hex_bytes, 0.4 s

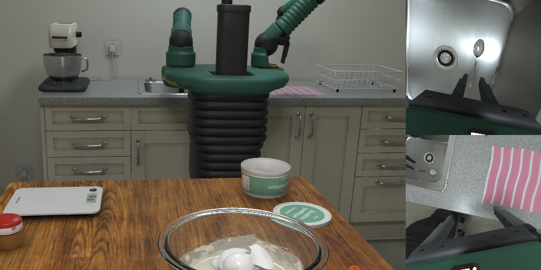R 387 302 2706, -12 98 17, 85 1 53, 110. L -108 565 2835, 0 100 1, 12 1 -99, 32. Base. Camera 1401, 1 26 97, 100 -3 0

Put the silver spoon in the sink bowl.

80080080080080080000080180430B800800800B4A800800800
